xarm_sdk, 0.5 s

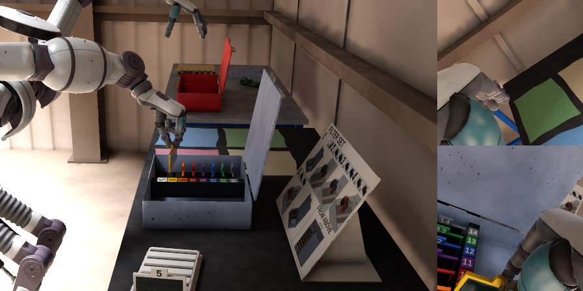R 670 -360 1046, 7 -2 -100, 94 -32 7, 0, tips 22 47 153, 26 67 155, 9 56 78. L 686 307 1282, 0 0 -100, -100 0 0, 119, tips 21 13 152, 30 -130 154, 6 -130 154. Base. Camera 745 -1747 1535, 4 94 -34, 100 -3 3
right.set_servo_cartesian([670.0, -359.5, 1045.6, 175.7, -0.5, 71.2])
right.set_gripper_position(0)
right.move_thumb(22.4, 47.0, 152.8)
right.move_index(26.1, 67.0, 154.9)
right.move_middle(8.8, 56.4, 78.2)
left.set_servo_cartesian([686.1, 306.6, 1281.6, -180.0, 0.0, -90.0])
left.set_gripper_position(850)
left.move_thumb(21.4, 13.5, 151.9)
left.move_index(30.0, -129.6, 153.6)
left.move_middle(5.8, -130.1, 154.5)
base.move(0.0, 0.0, 0.0)

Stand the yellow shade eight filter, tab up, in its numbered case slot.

right.set_servo_cartesian([667.8, -284.6, 1039.3, 176.0, -1.2, 77.5])
right.move_thumb(26.8, 63.1, 147.5)
right.move_index(28.0, 50.0, 148.0)
right.move_middle(8.8, 56.4, 78.1)
left.set_servo_cartesian([686.1, 306.6, 1281.7, -180.0, -0.1, -90.0])
base.move(-0.1, 0.0, 0.0)
